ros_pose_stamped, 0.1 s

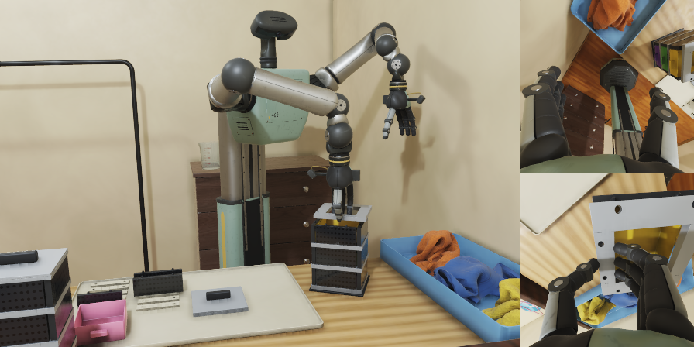R 537 -200 246, -4 9 -100, -46 88 10, 20, tips 0 -21 145, 23 18 147, 0 18 147, -23 17 147. L 482 203 445, 0 0 -100, 0 -100 0, 126, tips 0 76 145, 23 -74 147, 0 -74 147, -23 -74 147. Base. Camera 1373 -1315 607, -71 68 -17, 69 72 -3
right_pose: {position: {x: 0.5374, y: -0.2000, z: 0.2457}, orientation: {x: 0.235, y: -0.971, z: -0.047, w: 0.010}}
right_gripper: {position: 0.0204}
right_thumb: {thumb_x: 0.0000, thumb_y: -0.0205, thumb_z: 0.1445}
right_index: {index_x: 0.0230, index_y: 0.0179, index_z: 0.1465}
right_middle: {middle_x: 0.0000, middle_y: 0.0176, middle_z: 0.1468}
right_ring: {ring_x: -0.0230, ring_y: 0.0173, ring_z: 0.1468}
left_pose: {position: {x: 0.4818, y: 0.2031, z: 0.4452}, orientation: {x: -1.000, y: 0.000, z: 0.001, w: 0.000}}
left_gripper: {position: 0.1261}
left_thumb: {thumb_x: 0.0000, thumb_y: 0.0757, thumb_z: 0.1449}
left_index: {index_x: 0.0230, index_y: -0.0740, index_z: 0.1466}
left_middle: {middle_x: 0.0000, middle_y: -0.0740, middle_z: 0.1466}
left_ring: {ring_x: -0.0230, ring_y: -0.0740, ring_z: 0.1466}
base: {forward: 0.0000, left: 0.0000, turn_left: 0.000}

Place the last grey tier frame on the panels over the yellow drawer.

right_pose: {position: {x: 0.5340, y: -0.2016, z: 0.2428}, orientation: {x: 0.236, y: -0.971, z: -0.048, w: 0.010}}
right_gripper: {position: 0.0059}
right_thumb: {thumb_x: 0.0000, thumb_y: -0.0025, thumb_z: 0.1375}
right_index: {index_x: 0.0230, index_y: 0.0069, index_z: 0.1426}
right_middle: {middle_x: 0.0000, middle_y: 0.0056, middle_z: 0.1427}
right_ring: {ring_x: -0.0230, ring_y: 0.0054, ring_z: 0.1427}
left_pose: {position: {x: 0.4819, y: 0.2030, z: 0.4451}, orientation: {x: -1.000, y: 0.000, z: 0.001, w: 0.000}}
base: {forward: -0.0001, left: -0.0001, turn_left: 0.000}
